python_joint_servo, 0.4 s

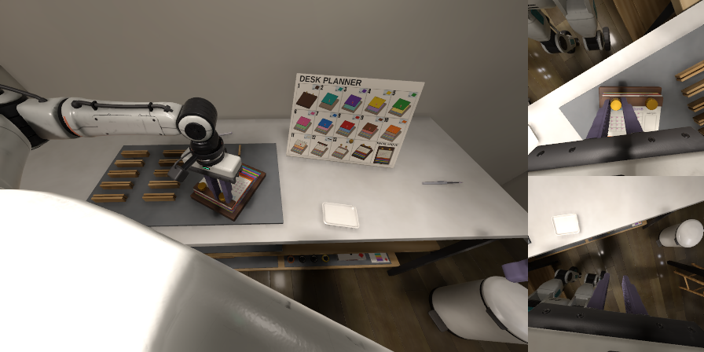R joints 119 74 -104 124 -76 97 -130, 350 -319 1031, 0 0 -100, 0 -100 0, 30. L joints 76 65 -86 127 80 -87 67, 351 257 888, 0 0 -100, -7 100 0, 25. Torso joints 380. Base. Head 24 52. Camera 139 31 1343, 57 25 -78, 41 -91 0
right.servo_j([2.069, 1.295, -1.816, 2.167, -1.331, 1.689, -2.272])
right.gripper.move(0.030)
left.servo_j([1.321, 1.128, -1.502, 2.220, 1.389, -1.513, 1.168])
left.gripper.move(0.025)
torso.move(0.380)
base.move(0.000, 0.000, 0.000)
head.move(0.420, 0.900)

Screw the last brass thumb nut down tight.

right.servo_j([2.070, 1.294, -1.815, 2.166, -1.329, 1.691, -2.272])
left.servo_j([1.358, 1.131, -1.543, 2.223, 1.396, -1.496, 0.235])
left.gripper.move(0.000)
torso.move(0.379)
